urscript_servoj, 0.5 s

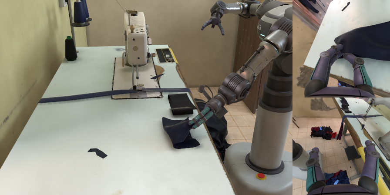R joints 123 101 59 129 -46 -48 17, 269 -194 896, 34 83 -44, 93 -24 26, 83, tips 0 -50 96, 8 49 97, -8 49 97. L joints 106 43 8 56 -2 16 30, 497 501 805, 78 44 -44, 12 -80 -59, 0, tips 0 4 97, 8 -3 98, -8 -2 98. Torso joints 198. Camera 668 1215 1232, -5 -90 -43, -100 6 -1
servoj([2.1479, 1.7694, 1.0218, 2.2601, -0.8025, -0.8369, 0.3019]) # right
rq_move(0) # right
set_thumb([0.000, -0.050, 0.096]) # right
set_index([0.008, 0.049, 0.097]) # right
set_middle([-0.008, 0.049, 0.097]) # right
servoj([1.8587, 0.7450, 0.1366, 0.9790, -0.0433, 0.2724, 0.5246]) # left
rq_move(255) # left
set_thumb([0.000, 0.004, 0.097]) # left
set_index([0.008, -0.003, 0.098]) # left
set_middle([-0.008, -0.002, 0.098]) # left
set_torso([0.198])

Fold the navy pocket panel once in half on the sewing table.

servoj([1.8851, 0.6330, -0.0544, 0.9713, -0.0606, 0.2540, 0.3936]) # left
set_thumb([0.000, -0.002, 0.095]) # left
set_index([0.008, 0.003, 0.095]) # left
set_middle([-0.008, 0.005, 0.096]) # left
